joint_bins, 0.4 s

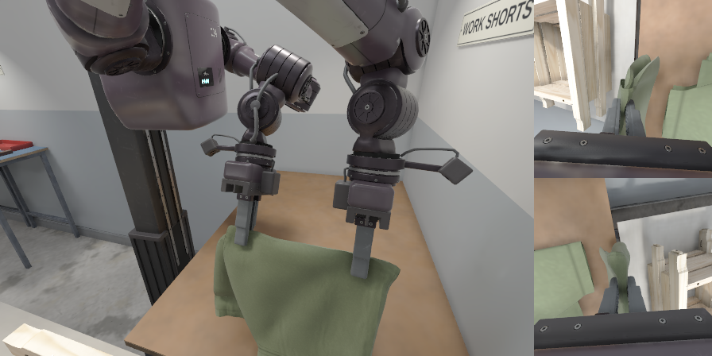R joints 112 41 -129 101 -78 5 -25, 468 -304 282, -5 -27 -96, -17 -95 27, 12. L joints 64 -14 -80 84 -76 -24 167, 287 -272 281, -7 -43 -90, 15 89 -44, 8. Torso joints 928. Base. Camera 413 -594 538, -23 89 -40, 97 23 -4

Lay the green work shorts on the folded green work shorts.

128 128 128 128 128 128 128 19 128 128 128 129 128 128 128 14 128 128 128 128
